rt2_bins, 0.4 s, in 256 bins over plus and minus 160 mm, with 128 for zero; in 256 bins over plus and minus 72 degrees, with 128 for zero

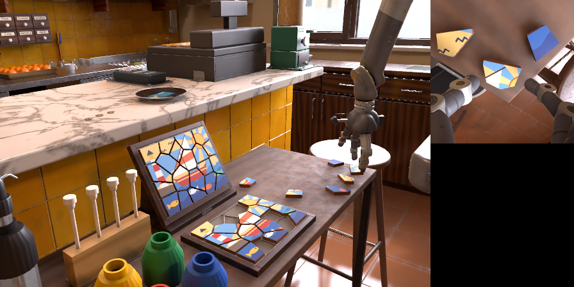R 378 -150 45, 0 0 -100, 58 -81 0, 70, tips 0 -48 176, 30 125 157, 0 45 178, -30 122 159. Base. Camera -15 1039 517, 62 -71 -33, -76 -65 -3

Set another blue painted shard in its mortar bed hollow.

0 129 129 122 128 128 128 137 128 128 128 128 128 128 128 128 128 128 128 128 128 128 128
